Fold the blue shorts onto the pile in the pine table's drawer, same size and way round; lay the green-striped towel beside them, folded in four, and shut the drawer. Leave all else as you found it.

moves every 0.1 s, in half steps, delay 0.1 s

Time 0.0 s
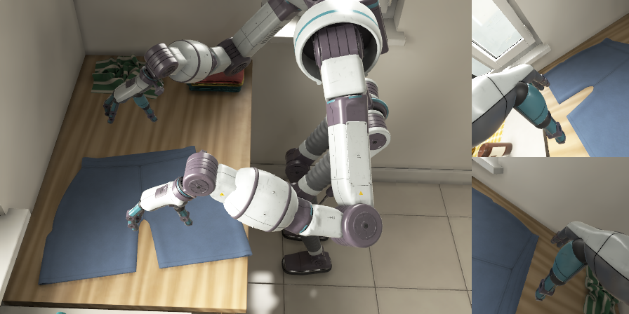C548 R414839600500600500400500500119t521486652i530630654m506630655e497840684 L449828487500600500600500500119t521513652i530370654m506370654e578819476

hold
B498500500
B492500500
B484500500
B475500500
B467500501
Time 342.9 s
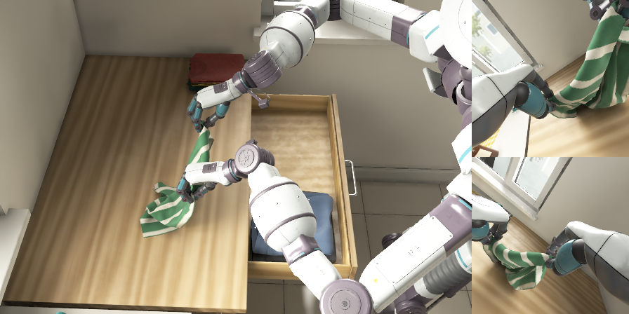C548 R477807558471596500405472486000t522553651i533568654m505565652e578763661 L470832512473596500596527493000t524449652i530431655m506437652e563801406

R541546500499500493500 L536544501
R537542500 L532544500500500496500
R535544499500500496500 L530542500500500496500
R530544499501500494500e511508506 L525544500500500496500e515514494
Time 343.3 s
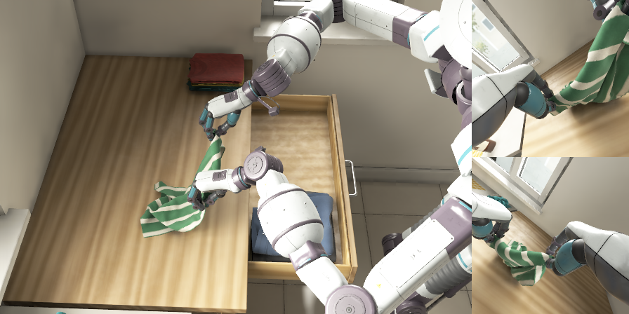C548 R485816558475597500404475486000t522553651i533568654m505565652e582767663 L477841512476597500597524493000t524449652i530431655m506437652e566805405

R527546501501500494500e509508505 L522542501500500496500e512512495
R522542501500500496500e509510505 L519542499500500496500e512512495
R522542501500500496500e510514503 L521544500500500496500
R521538500500500496500e508512502 L516538500499500497500
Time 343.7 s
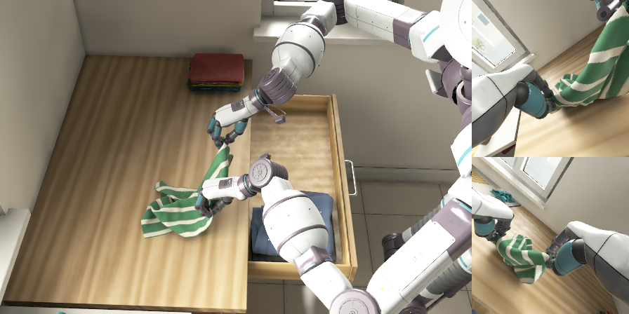C548 R491825558478598500403479486000t522553651i533568654m505565652e584769664 L482850512479598500598521493000t524449652i530431655m506437652e569808404

R519536499500500496500 L514536499499500497500
R517536498 L514536499500500496500
R514532499499500497500 L512532500
R513530501499500497500 L509526500
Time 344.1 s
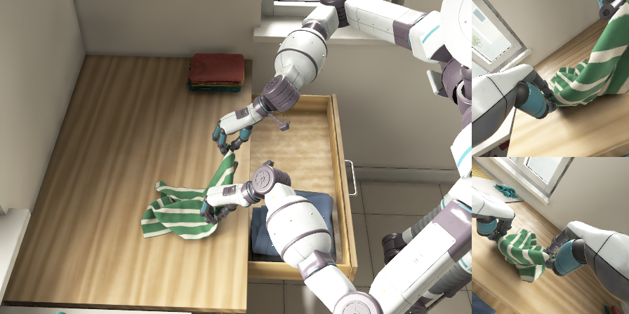C548 R495833558481598500403481486000t522553651i533568654m505565652e585772664 L486857512481598500598518493000t524449652i530431655m506437652e572811404

R511524501499500497500 L509524500
R506516501 L506514501
hold
R500500500 L500500500
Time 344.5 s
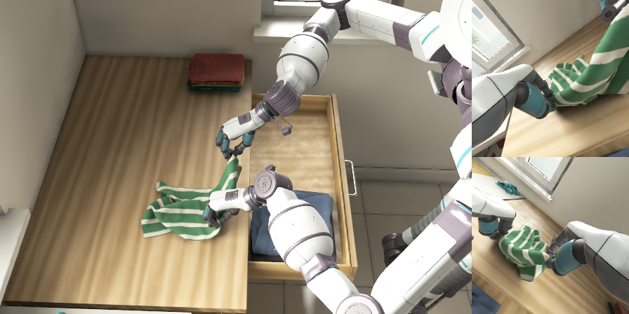C548 R497838558482598500403483486000t522553651i533568654m505565652e586774664 L487862512482598500598518493000t524449652i530431655m506437652e574814404

hold
hold
hold
hold
R504502500 L507500499
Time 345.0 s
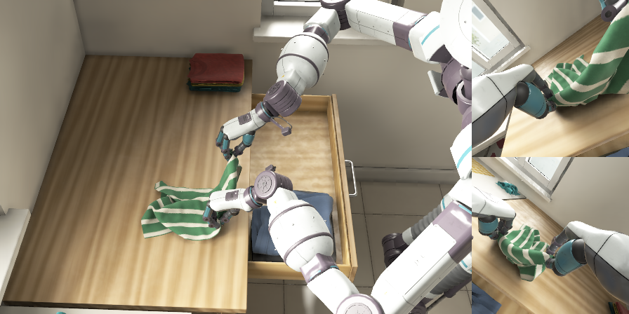C548 R497838558482598500403483486000t522553651i533568654m505565652e586774664 L487862512482598500598518493000t524449652i530431655m506437652e574814404

R512506500 L514500499
R520508502 L522500498
R522508501 L526498498
R524510502 L531500497499500497500e507498488
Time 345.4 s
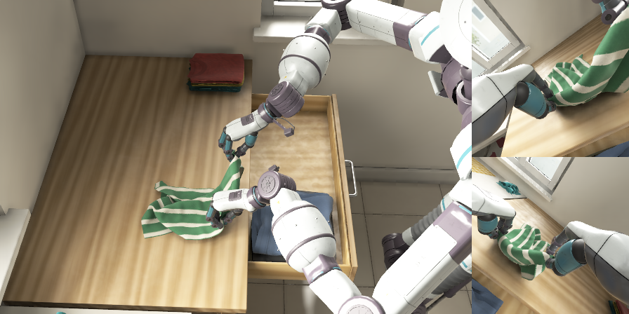C548 R500839558482598500403483486000t522553651i533568654m505565652e588774665 L490862512482598500598518493000t524449652i530431655m506437652e575814403

R527514501e510498508 L533500498e507498488
R529514502 L533500498e509500487
R530514503 L538500498e514506487
R533514502 L539500496e514506487
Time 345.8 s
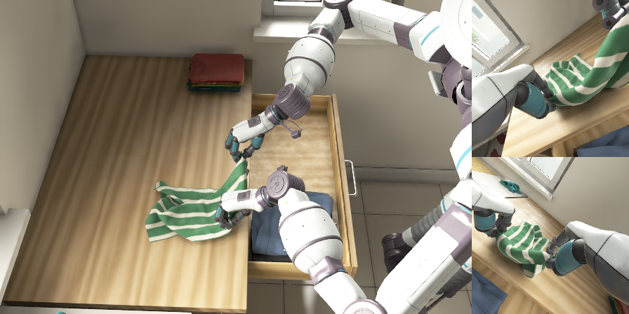C548 R505841558482598500403482486000t522553651i533568654m505565652e590774666 L497862511483599500598517493000t524449652i530431655m506437652e577814401

R533514502 L538500498e514506487
R529512502 L536498497e513504489
R529514502 L538500498e513504489
R529514502 L536500497
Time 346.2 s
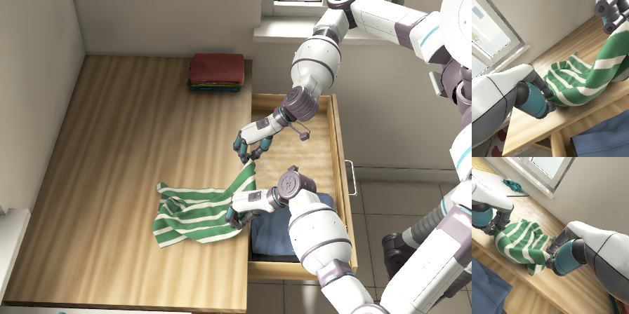C548 R512844559482598500403482486000t522553651i533568654m505565652e593775668 L505861511483598500598517493000t524449652i530431655m506437652e579815399

R529512502 L535500499
R527510501 L530500499
R524512502 L529500498
R520510502 L524500497
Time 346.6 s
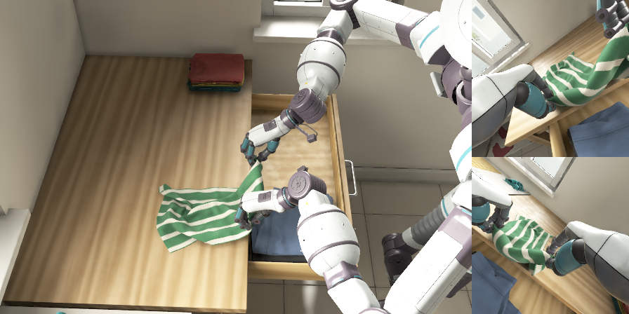C548 R517846559482598500403482486000t522553651i533568654m505565652e596777669 L512861510483599500598517493000t524449652i530431655m506437652e582817397

R515508502 L519500499
L512502500
hold
hold
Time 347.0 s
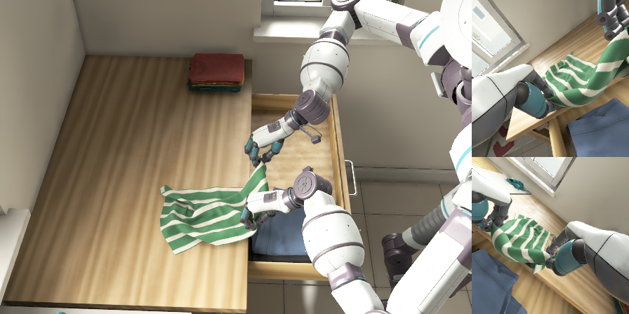C548 R520848559482598500403482486000t522553651i533568654m505565652e598777670 L515862510483599500598517493000t524449652i530431655m506437652e584817396

R500500500
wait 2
R500490500 L500490500
R497480501 L500480500e492488498
R496468500 L499470502e489484496
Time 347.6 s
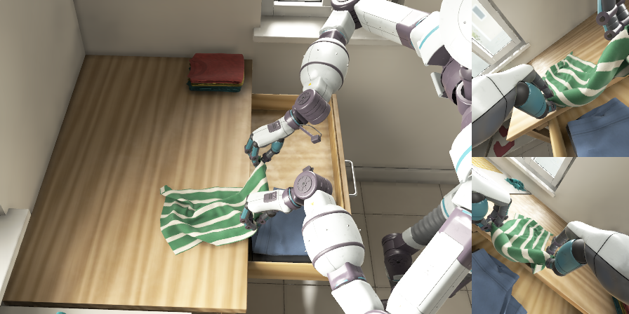C548 R520847559482598500403483486000t522553651i533568654m505565652e598777670 L515861510483599500598517493000t524449652i530431655m506437652e584817396

R496464500 L499466502
R496460498 L500462500
R496456500 L500456500
R496450500 L500454500
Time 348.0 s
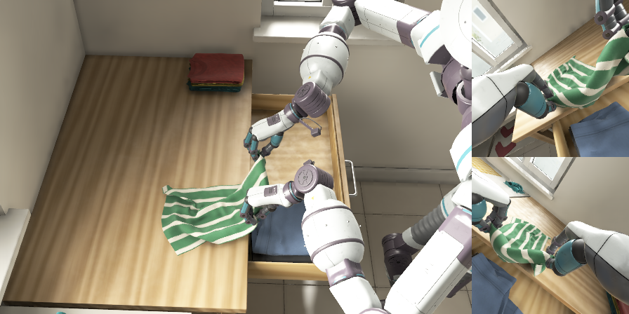C548 R519839559482598500403483486000t522553651i533568654m505565652e597774671 L515854510483599500598517493000t524449652i530431655m506437652e582815396

R493448501e491472504 L500452500
R494448499 L500452500e482480499
R494446499 L500448500e480478498
R493442501 L498446499e481476501
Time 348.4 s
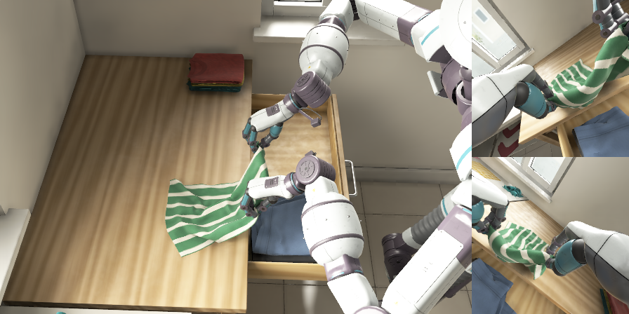C548 R518829559482598500403482486000t522553651i533568654m505565652e596769671 L515844510483599500598517493000t524449652i530431655m506437652e579812396

R495448502 L502452501e483484502
R493446501 L499448502e482482504
R494448499 L499450502e482482504
R496450500 L500452500e483484502
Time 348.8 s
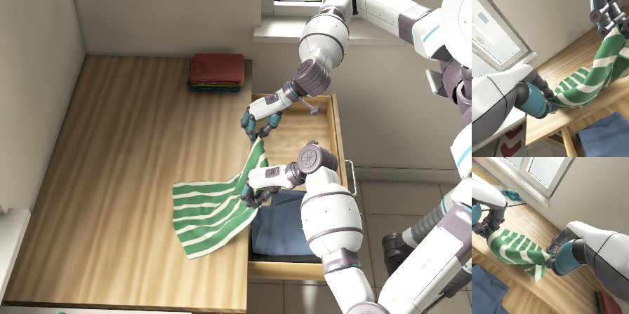C548 R516818559482598500403482486000t522553651i533568654m505565652e595765672 L515833510483599500598517493000t524449652i530431655m506437652e575808396

R496452500 L500456500e483484502
R496456500 L500460500
R496460500 L498462499
R496468500 L500468500
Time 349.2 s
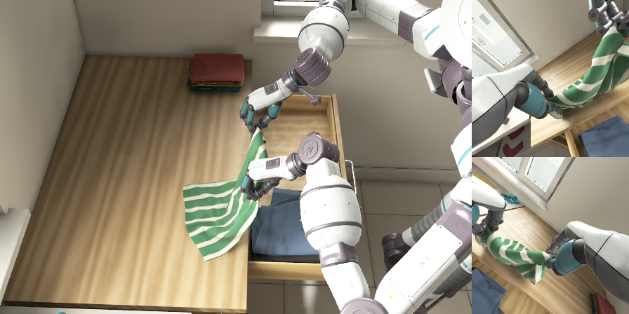C548 R515809559482598500403483486000t522553651i533568654m505565652e594761672 L515825510483599500598517493000t524449652i530431655m506437652e572805397

R496472500 L500476500
R497484501 L500486500
hold
L500498500
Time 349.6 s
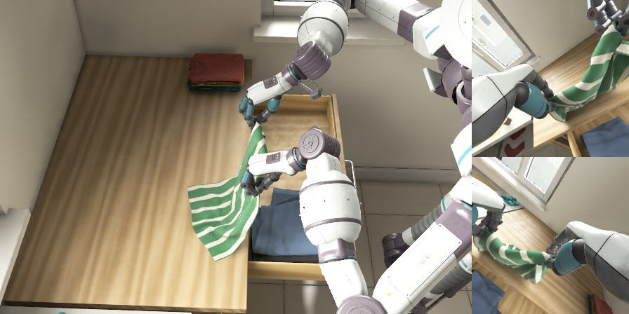C548 R515804559482598500403483486000t522553651i533568654m505565652e593759672 L515820510483599500598517493000t524449652i530431655m506437652e570803398

hold
hold
hold
hold
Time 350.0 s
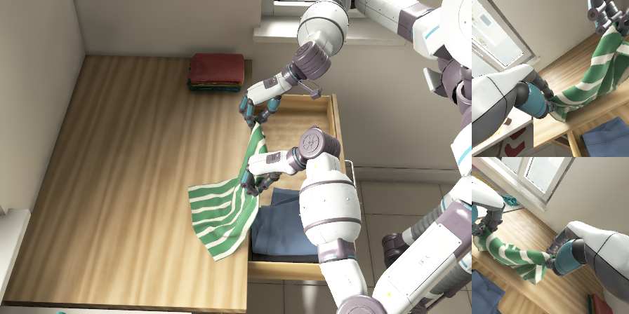C548 R515804560482598500403483486000t522553651i533568654m505565652e593759672 L515820510483599500598517493000t524449652i530431655m506437652e570803398

hold
hold
hold
R506510501 L504510502
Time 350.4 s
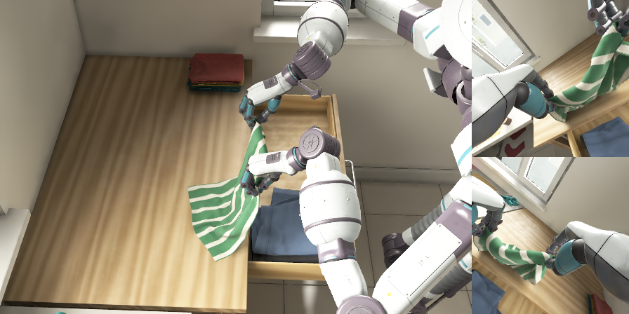C548 R515804560482598500403483486000t522553651i533568654m505565652e593759672 L515820510483599500598517493000t524449652i530431655m506437652e570803398

R514522503501498498500 L507522504
R519534506 L511532506501498498500
R521536507501498498500 L512534507501496498500e507516504
R523544508499498497500 L514540508501496498500e508518507
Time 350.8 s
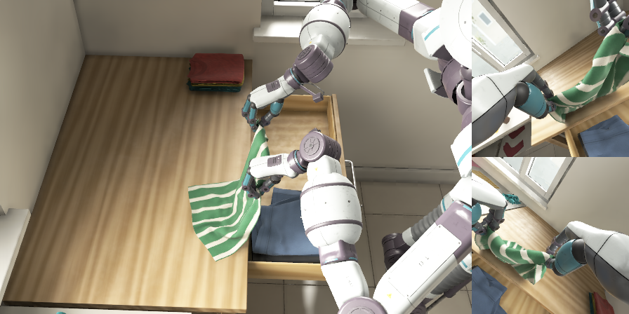C548 R518809560483599500403483485000t522553651i533568654m505565652e595760673 L516825511484599500598516494000t524449652i530431655m506437652e571805398

R524548506499498497500 L514544508501496498500e510520508
R525552509499498497500 L516548509501496498500e513524509
R526554507501496498500 L516552509499496497500e515526510
R526558510501496498500 L518554510499496497500e515528510
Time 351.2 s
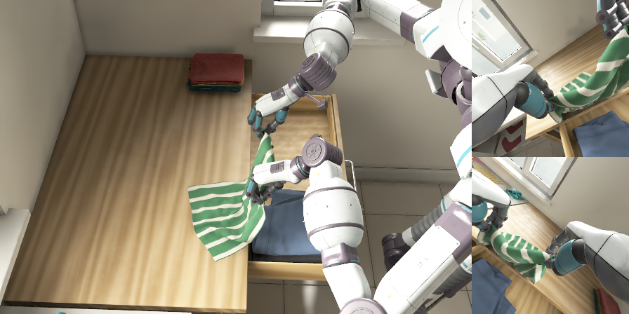C548 R523819562485599500402485484000t522553651i533568654m505565652e599763674 L519834512485599500599515497000t524449652i530431655m506437652e573809399

R526562507499496497500 L518554510501494498500e517526511
R525566509500496496500 L520556509501494498500
R523564508 L520554509502494496500
R523564508499498497500 L520556509500496496500
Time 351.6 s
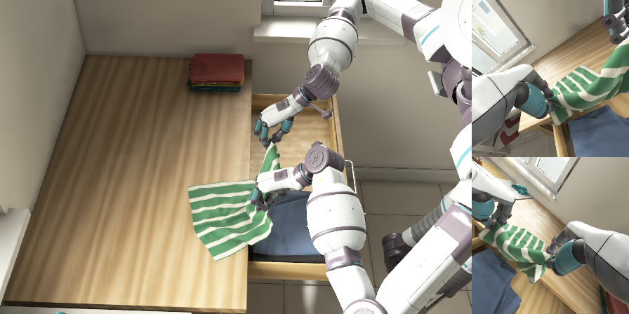C548 R528831564487599500403487481000t522553651i533568654m505565652e604766676 L523844514486599500599514501000t524449652i530431655m506437652e577814401

R523564508499496497500 L520554509499496497500
R520562509e512512502 L520552509501496498500e515522510
R518562508502496496500 L518552508501494498500e514522508
R515558506 L517550507501494498500e514520508
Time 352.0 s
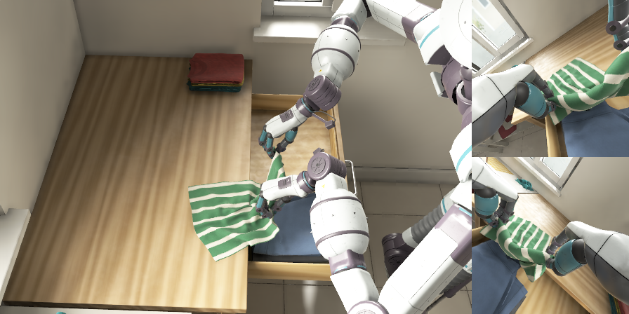C548 R532844565488599500403489479000t522553651i533568654m505565652e608770677 L527855516489599500599511504000t524448652i530431655m506437652e580820403

R513556505499498497500 L517546507501496498500
R511550506499498497500 L517542507502496496500
R512546507 L515538506
R509538505501498498500 L511532504501498498500
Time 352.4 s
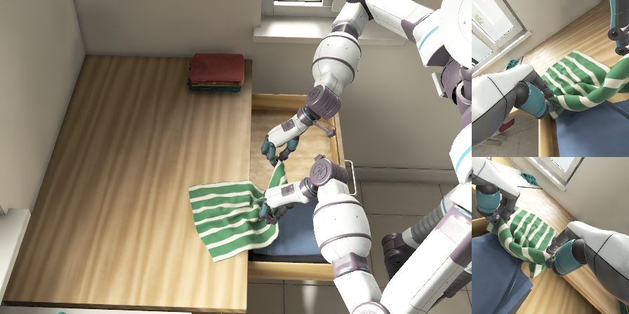C548 R535855566491600500403491477000t522553651i533568654m505565652e609773677 L531865518490600500599509508000t524448652i530431655m506437652e584824405

R508534502t503525489m501494498 L511526504498498499500i498523490
R502518501500498500500t502517493i496486494m501497499 L505516503t501480492i499517493m500502499
R502508501t500503499i497496498m501503501 Lt500495498i502506497m500496501
Rt500492502i498502500m500507502 L500500500t499506501i504499499m500491502
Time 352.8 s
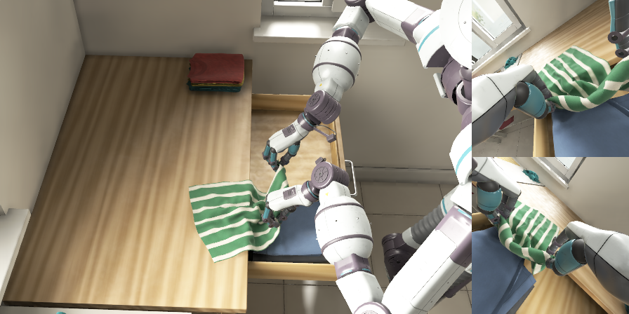C548 R536860567491600500403491476000t522553651i531569654m506565652e610775676 L532869518491600500599509509000t523449652i528430655m506437652e586827407

Rt500491502i499503500m500507502 Lt497508502i501498500m500491503
Rt500491502m500505501 Lt498508502m500494502
Li500497501
Rt500496500i500504500m500503500 Lt500504500i500496500m500497500
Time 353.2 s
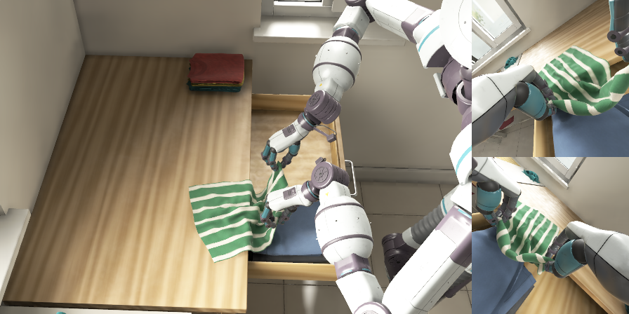C548 R536860567491600500403491476008t521544653i530572654m506573654e610775677 L532869518491600500599509509008t521456654i530428655m506427655e586827407

hold
hold
hold
hold
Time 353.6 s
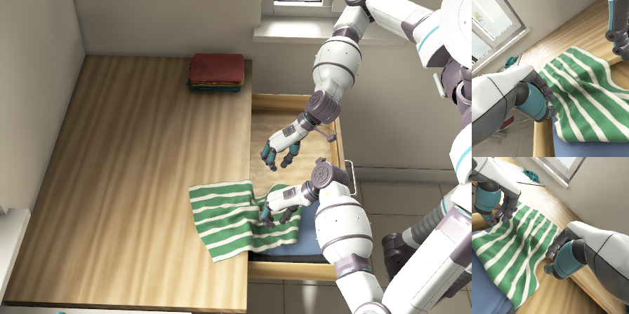C548 R536860567491600500403491476014t521541653i530575654m506575654e610775677 L532869518491600500599509509014t521459653i530425655m506425655e586827407

Rt500498500i500502500m500502500 Lt500501500m500499500
Rt500496500i500503500m500504500 Lt500504500i500497500m500496500
hold
hold
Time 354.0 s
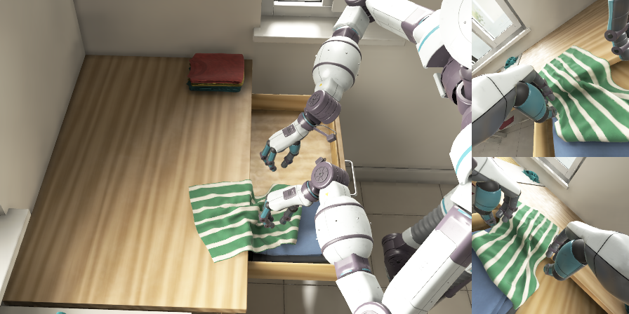C548 R536860567491600500403491476019t521538653i530578654m506578654e610775677 L532869518491600500599509509019t521462653i530423655m506422655e586827407

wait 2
Rt500498500i500502500m500502500 Li500499500m500499500
Rt500497500i500504500m500504500 Lt501503500i500496500m500496500
Rm500503500
Lm500498500
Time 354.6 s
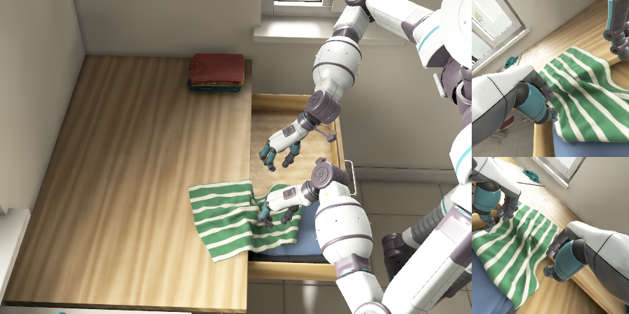C548 R536860567491600500403491476026t521535653i530581654m506582654e610775677 L532869518491600500599509509026t521465653i530419655m506419655e586827407

hold
hold
Rt501498500i500502500m500502500 Lt500501500i500499500m500499500
Rt501496500i500504500m500504500 Lt500504500i500496500m500496500
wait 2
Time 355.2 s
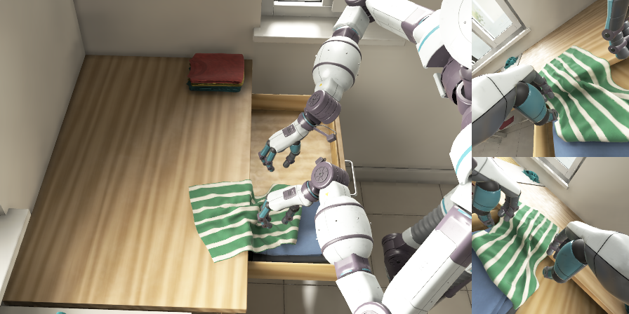C548 R536860567491600500403491476033t522531653i530585654m506585654e610775677 L532869518491600500599509509033t521468653i530415655m506415655e586827407

Rt500499500
hold
Rt500498500i500501500m500502500 Lt500501500
Rt500496500i500503500m500504500 Lt500504500i500497500m500497500
Rm500503500
hold
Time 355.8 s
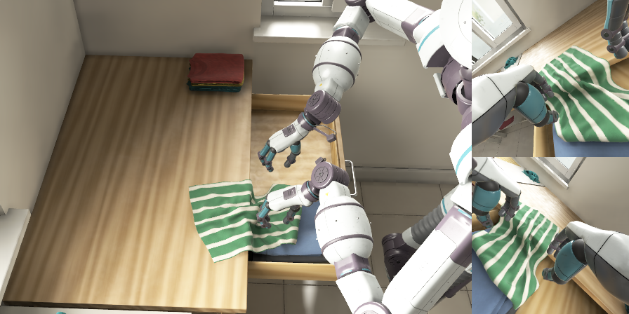C548 R536860567491600500403491476041t521528653i530588654m506589654e610775677 L532869518491600500599509509040t521472653i530412655m506412655e586827407

hold
hold
Rt500498500i500502500m500502500 Li500499500m500499500
Rt500496500i500504500m500504500 Lt500504500i500496500m500496500
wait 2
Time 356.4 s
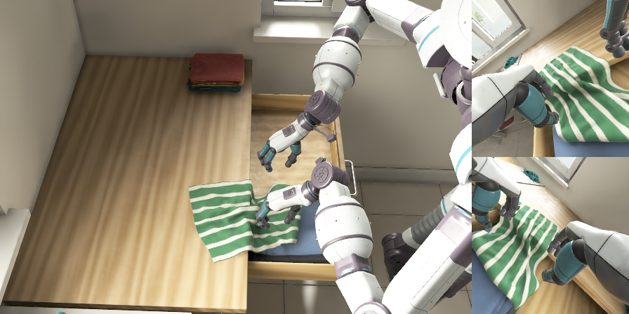C548 R536860567491600500403491476048t521524653i530592654m506592654e610775677 L532869518491600500599509509047t521476653i530408655m506408655e586827407

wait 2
R500498500t500498500i500501500m500501500 L500498500
R496488498t500497500i500503500m500502500 L498490499501498498500t500503500i500497500m500497500
R492476498m500502500 L498480499501496498500e490492501
R482468495501498498500 L495470497501494498500
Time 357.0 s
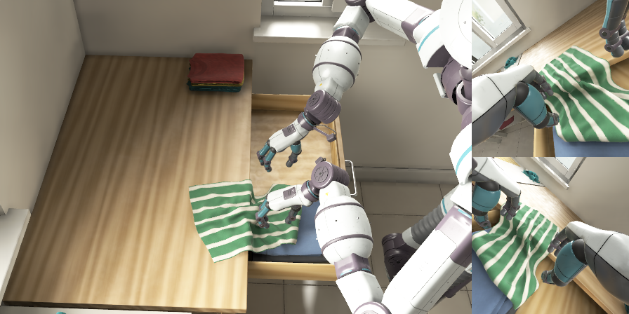C548 R536859567491600500403491476053t521521653i530594654m506594654e610775677 L532868518491600500599509509052t521478653i530406655m506406655e586827407

R473468494 L491466495500494500500
R461472492499498497500 L484466491501494498500
R453476490e467490489 L479466488499492497500
R443480487499498497500 L470466484499492497500
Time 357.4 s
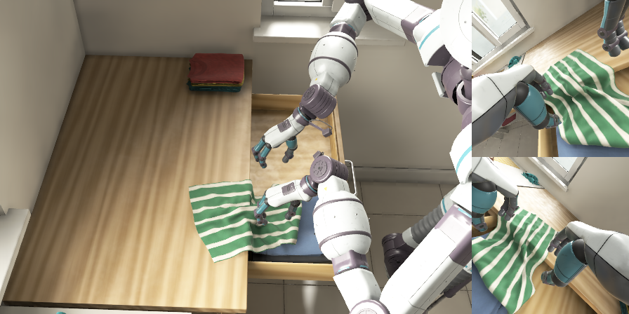C548 R531853566492600500404492475055t521520653i530596654m506596654e607773676 L531862517492600500599508513056t521480653i530404655m506404655e583825407

R439484487 L467470482499492497500
R435490485501498498500 L461474476501490498500e485482494
R433492486501498498500 L456478476501490498500e485482494
R433496486499498497500 L453482474501490498500e487484495
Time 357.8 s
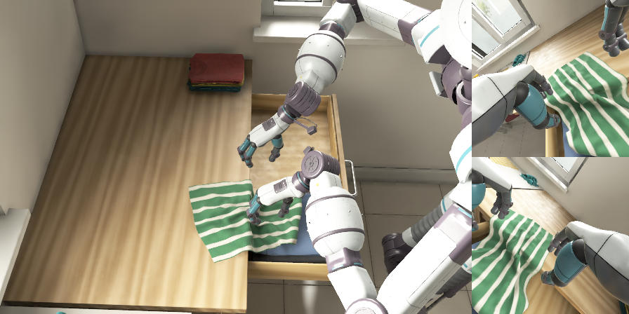C548 R519850563494600500404494474055t521520653i530596654m506596654e599772672 L524856514494600500598506519056t521480653i530404655m506404655e580823407

R430498486499498497500 L450488475499490497500e489486496
R430504486 L449494472499490497500e489488496
R428506485501498498500 L448496474501490498500e490488497
R432510487 L450502475501490498500
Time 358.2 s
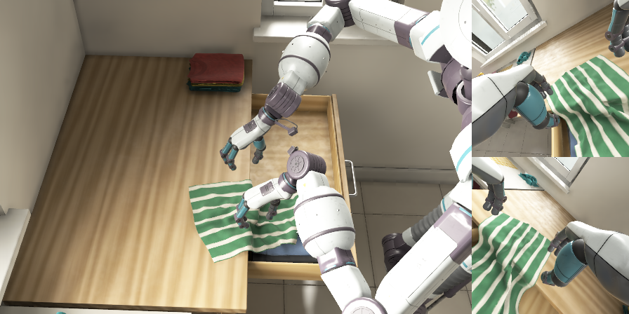C548 R505850560496600500404496472055t521520653i530596654m506596654e589773667 L515853508496600499597504526056t521480653i530404655m506404655e578820406

R432508487501498498500 L449500476500490500500
R435512489 L453506478500492500500
R437514490498498499500e462504470 L453510481501492498500
R443518491e465502472 L457514483501492498500
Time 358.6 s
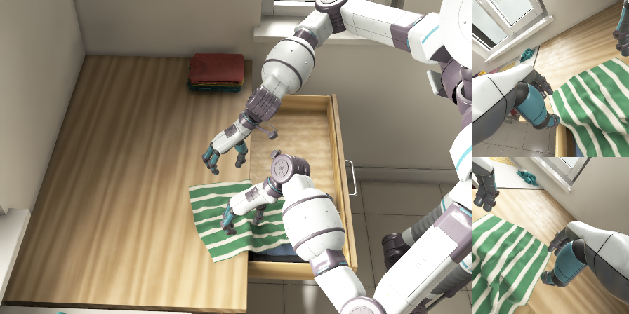C548 R492852557498600500404498471055t521520653i530596654m506596654e581775660 L505854503497600499595503532056t521480653i530404655m506404655e576818406

R447520493500498500500 L459516487500492500500
R454520493 L463516489500492500500
R456520496501498498500 L468516492500492500500e492496510
R465522497 L473518494500494500500
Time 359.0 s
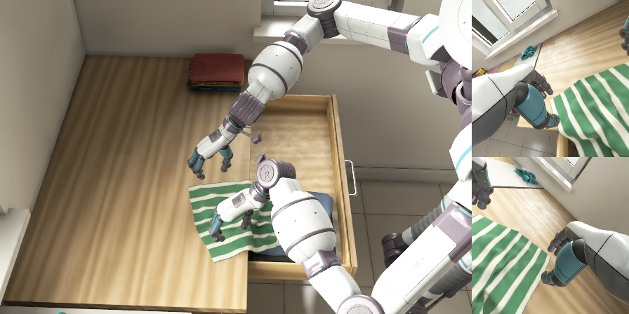C548 R481856556499600500405499470055t521520653i530596654m506596654e574775654 L496857500499600500593502537056t521480653i530404655m506404655e575818408

R473518499 L479516497500496500500
R487514499 L489512499
hold
hold
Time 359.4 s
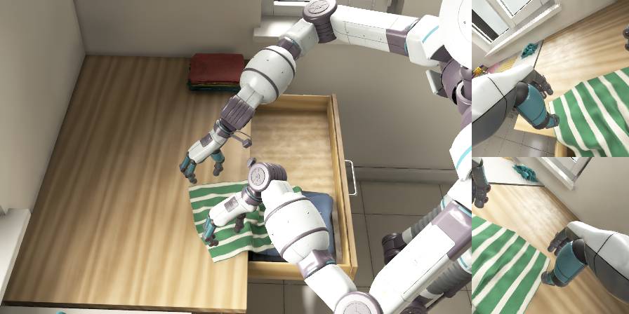C548 R475860555500600500405500469055t521520653i530596654m506596654e571777651 L492860500499600500591501541056t521480653i530404655m506404655e574818410

hold
hold
R501508498500502500500t500498500i500502500m500503500 L499508497t500502500i500498500m500498500
R500516496500504500500 L501516498
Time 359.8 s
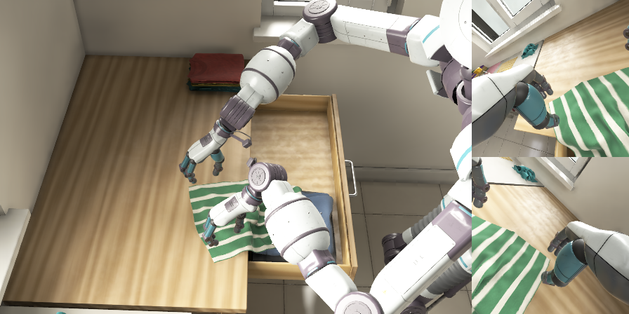C548 R475860555500600500405500469055t521520653i530596654m506596654e571777651 L492860500499600500591501540056t521480653i530404655m506404655e574818410

R501524494500506500500m500502500 L502522496500502500500
R501526494500506500500 L504524497
R503530495500508500500 L502528496500504500500
R502532496500508500500 L504532497
